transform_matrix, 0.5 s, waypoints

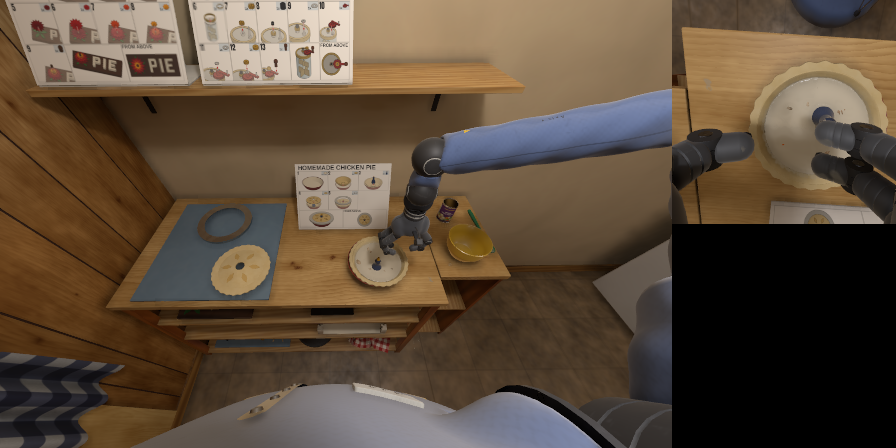R 587 -232 182, 0 -2 -100, -1 100 -2, 48, tips 0 -36 159, 15 34 160, -15 35 161. Base. Head 0 49. Camera 134 -6 835, 66 0 -75, 0 -100 0
matrix: -1.000 -0.011 -0.002 0.587 -0.011 1.000 -0.018 -0.232 0.002 -0.018 -1.000 0.182; gripper: 0.048; thumb: 0.000 -0.036 0.159; index: 0.015 0.034 0.160; middle: -0.015 0.035 0.161
base: 0.000 0.000 0.000
head: 0.000 0.848

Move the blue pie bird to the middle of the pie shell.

matrix: -1.000 -0.017 0.000 0.629 -0.017 1.000 -0.005 -0.178 0.000 -0.005 -1.000 0.144; thumb: 0.000 -0.037 0.159; middle: -0.015 0.035 0.160
head: 0.001 0.847
